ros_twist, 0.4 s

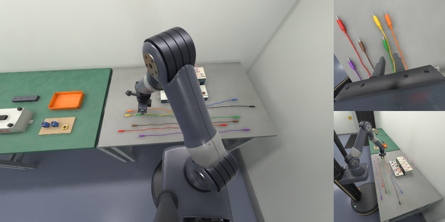R 397 317 51, -1 18 -98, 100 4 0, 26. Base. Camera 7 157 740, 50 1 -87, 3 -100 0

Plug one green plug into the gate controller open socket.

twist: {linear: {x: -0.009, y: 0.061, z: -0.033}, angular: {x: 0.00, y: 0.00, z: 0.00}}
gripper: {position: 0.019}
cmd_vel: {linear: {x: 0.000, y: 0.000}, angular: {z: 0.000}}
